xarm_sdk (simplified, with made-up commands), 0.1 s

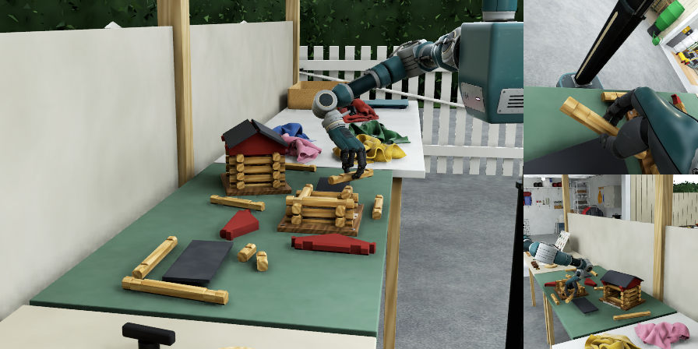R 307 -378 74, 0 -1 -100, -60 80 -1, 17, tips 15 31 124, 23 63 125, 7 62 125, -10 41 57, -22 41 52. Base. Camera 668 1505 524, -5 -97 -23, -100 5 -1
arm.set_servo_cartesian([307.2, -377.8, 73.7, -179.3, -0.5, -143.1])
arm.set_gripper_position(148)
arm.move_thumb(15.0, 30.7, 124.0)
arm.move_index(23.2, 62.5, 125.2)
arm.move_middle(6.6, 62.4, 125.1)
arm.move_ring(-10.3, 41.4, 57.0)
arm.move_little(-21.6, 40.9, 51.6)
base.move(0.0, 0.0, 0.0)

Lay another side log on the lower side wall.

arm.set_servo_cartesian([320.8, -358.0, 81.2, -179.0, -0.3, -162.0])
arm.set_gripper_position(20)
arm.move_thumb(17.1, 49.5, 117.6)
arm.move_index(21.8, 52.7, 122.2)
arm.move_middle(6.0, 52.4, 121.1)
arm.move_ring(-10.5, 41.5, 56.9)
arm.move_little(-21.3, 41.3, 51.1)
